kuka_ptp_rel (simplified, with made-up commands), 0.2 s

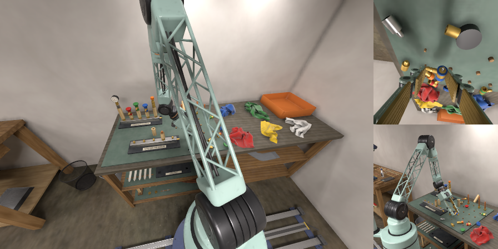R joints 22 43 127 -65 45 -14, 454 -399 89, -40 -53 -75, 80 -60 -1, 53. Torso joints 149. Base. Head -45 41. Camera 40 150 766, 53 -53 -66, -71 -70 0

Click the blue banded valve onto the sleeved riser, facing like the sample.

PTP_REL {A1 1.61, A2 -4.23, A3 0.18, A4 7.27, A5 -4.82, A6 -10.24}
GRIP(43.8)
